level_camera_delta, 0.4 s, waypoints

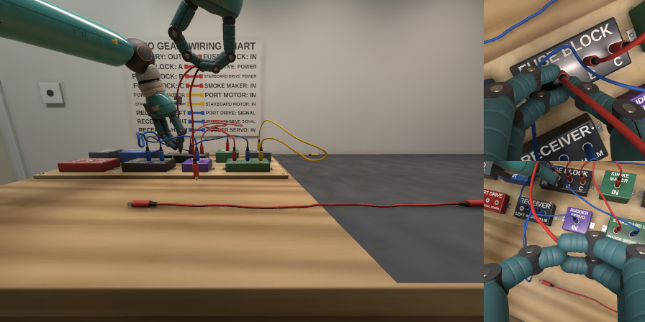R -79 -106 342, -34 82 46, 92 20 32, 0, tips 0 -7 129, 12 3 130, -12 3 131. L -199 57 499, 22 94 27, 88 -7 -48, 0, tips 0 7 145, 12 -12 147, -12 -2 144. Base. Head 0 13. Camera 124, 0 22 98, 100 0 0

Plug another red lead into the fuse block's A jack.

R500500500500499500500t500503498i500498499m500496498 L501502500499500499500t500477486i500523489m500513493 B500500500 E498499
